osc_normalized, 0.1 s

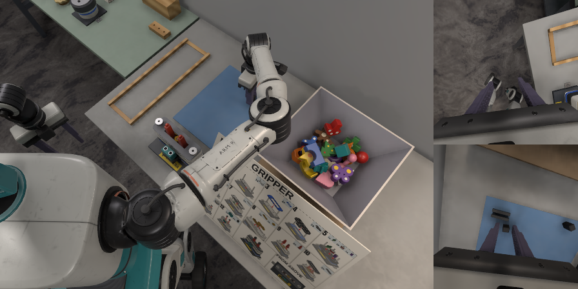R 556 -450 25, 0 0 -100, -83 56 0, 36. L 319 140 119, 0 0 -100, 67 -74 0, 70. Base. Camera -41 -391 900, 42 7 -90, 3 -100 -7

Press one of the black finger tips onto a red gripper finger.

[0.000, 0.000, 0.000, 0.000, 0.000, 0.000, 1.00, 0.000, 0.000, 0.000, 0.000, 0.000, 0.000, -0.09, 0.000, 0.000, 0.000]
